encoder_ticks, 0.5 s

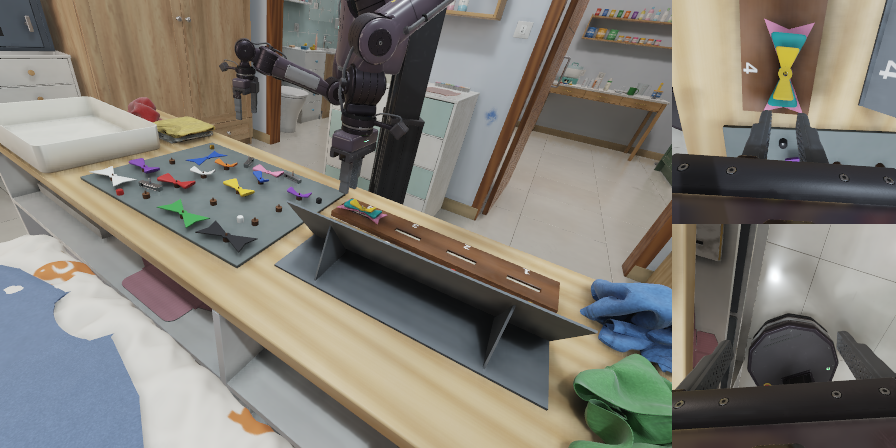R joints 5 0 -19 107 5 -112 30, 441 -111 836, 0 0 -100, -26 -96 0, 110. L joints 63 138 -105 131 -52 -4 42, 100 487 858, 0 0 -100, 58 81 0, 25. Torso joints 727. Base. Camera 184 1130 1157, -9 -84 -53, -99 3 12
2107,2048,1835,3262,2101,777,2384,110,2760,3621,858,3533,1461,1998,2529,25,727,0,0,2048

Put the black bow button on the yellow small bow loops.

2105,2049,1834,3263,2102,778,2385,110,2786,3498,911,3573,1395,1949,2694,25,728,0,0,2048
